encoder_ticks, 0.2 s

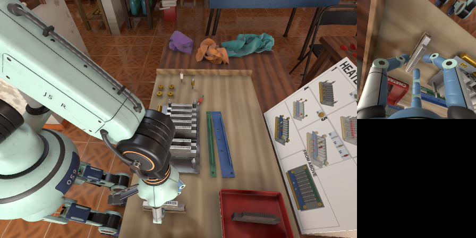R joints 14 16 108 -3 45 -101, 425 -124 85, 0 -8 -100, 1 100 -8, 34, tips 0 -26 146, 22 12 147, -21 12 147. Torso joints 217. Base. Camera 488 -250 566, -6 63 -77, 100 5 -3
2203,2230,3276,2019,2564,898,34,0,-26,146,22,12,147,-21,12,147,217,0,0,2048

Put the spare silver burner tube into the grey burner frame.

2202,2232,3281,2018,2555,899,34,0,-26,147,21,12,147,-21,12,146,217,0,0,2048
